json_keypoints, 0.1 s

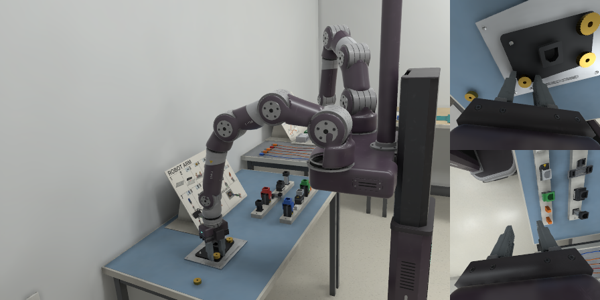R 235 -414 254, 0 1 -100, 100 -4 0, 48. L 460 214 26, -1 0 -100, -48 -88 1, 36. Base. Camera -199 1181 762, 50 -82 -29, -86 -50 -8
{"right": {"points": [235.2, -415.2, 373.7, 200.8, -413.0, 253.9, 268.7, -415.6, 253.6]}, "left": {"points": [461.1, 213.9, 146.4, 446.5, 188.9, 26.6, 473.4, 238.4, 26.2]}, "base": [0.0, 0.0, 0.000]}

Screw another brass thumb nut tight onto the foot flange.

{"left": {"points": [461.7, 214.1, 145.7, 451.7, 203.5, 25.8, 469.1, 224.6, 25.6]}, "base": [-0.1, 0.0, 0.000]}
